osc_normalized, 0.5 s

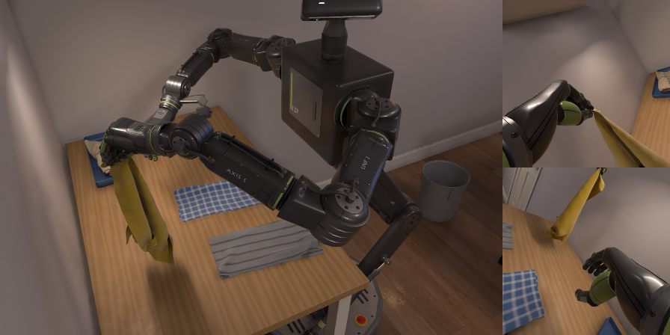R 474 -218 953, 28 24 -93, 69 62 37, 44, tips 15 18 124, 21 77 126, 4 77 126, -12 76 122, -28 78 109. L 598 70 1172, 38 -43 -82, -55 61 -57, 0, tips 14 -43 125, 22 -53 126, 4 -47 124, -13 -48 121, -28 -49 109. Base. Camera 633 844 1672, -32 -73 -60, -91 42 -4

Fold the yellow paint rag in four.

[0.000, 0.000, 0.000, 0.000, 0.000, 0.000, 0.09, 0.000, 0.000, 0.000, 0.000, 0.000, 0.000, 0.000, 0.000, 0.000, 0.000, 0.000, 0.000, 0.000, 0.000, 0.000, 0.000, 0.000, 0.000, 0.000, 0.000, 0.000, 1.00, 0.000, 0.000, 0.000, 0.000, 0.000, 0.000, 0.000, 0.000, 0.000, 0.000, 0.000, 0.000, 0.000, 0.000, 0.000, 0.000, 0.000, 0.000]
